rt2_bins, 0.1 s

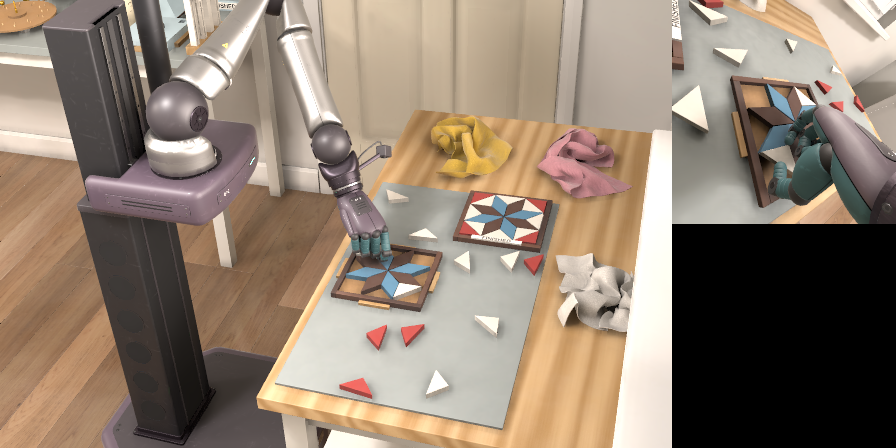R 419 44 17, 1 1 -100, 74 -68 1, 14, tips 17 26 107, 17 67 108, 7 43 68, -10 41 61, -21 40 55. Base. Camera 891 -1338 1123, -30 76 -57, 94 32 -7

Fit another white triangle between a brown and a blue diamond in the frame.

0 128 128 128 128 128 128 202 128 126 129 128 130 128 128 128 128 128 128 128 128 128 128 128 128 128
